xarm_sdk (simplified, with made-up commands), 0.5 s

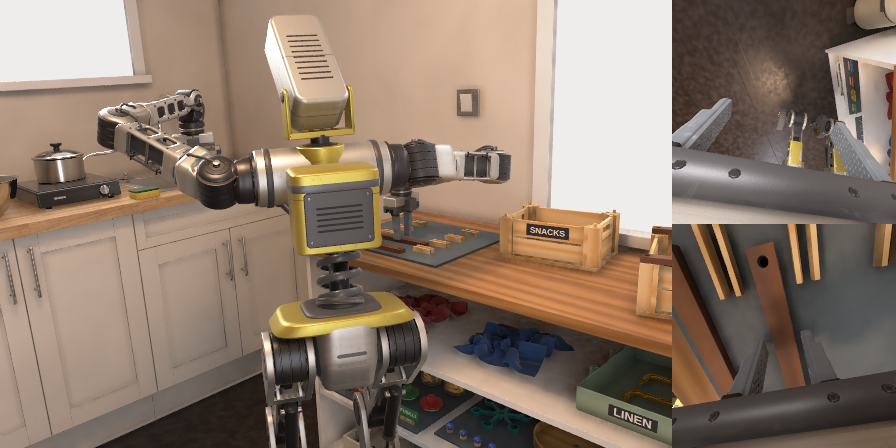R 418 -301 33, 0 0 -100, 53 -85 0, 38. L 463 275 251, 0 0 -100, 0 -100 0, 110. Base. Camera -1210 226 509, 95 -19 -25, -21 -98 -6
right.set_servo_cartesian([417.9, -301.0, 33.3, -179.9, 0.1, 32.2])
right.set_gripper_position(292)
left.set_servo_cartesian([463.4, 274.9, 250.9, 179.9, 0.0, 0.1])
left.set_gripper_position(850)
base.move(0.0, 0.0, 0.0)

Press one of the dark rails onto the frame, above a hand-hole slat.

right.set_servo_cartesian([418.2, -300.7, 22.2, -180.0, -0.1, 32.2])
base.move(-0.2, 0.0, 0.0)
